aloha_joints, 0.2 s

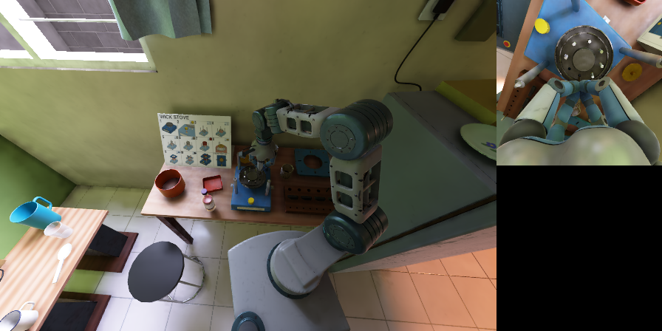R joints 72 -96 21 102 0 57 48, 464 0 158, 0 0 -100, 91 -41 0, 0, tips 0 -8 158, 10 0 158, 0 11 159, -9 0 157. Torso joints 482. Base. Head -11 52. Camera 13 149 770, 60 -12 -79, -19 -98 0
[1.255, -1.679, 0.372, 1.785, 0.003, 0.990, 0.839, 0.00, 0.000, -0.008, 0.158, 0.010, 0.000, 0.158, 0.000, 0.011, 0.159, -0.009, 0.000, 0.157, 0.482, 0.000, 0.000, 0.000, -0.192, 0.912]

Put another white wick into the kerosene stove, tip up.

[1.256, -1.681, 0.391, 1.798, 0.003, 0.955, 0.840, 0.00, 0.000, 0.004, 0.152, -0.005, 0.001, 0.149, -0.002, -0.009, 0.147, 0.008, 0.001, 0.147, 0.482, 0.000, 0.000, 0.000, -0.190, 0.912]
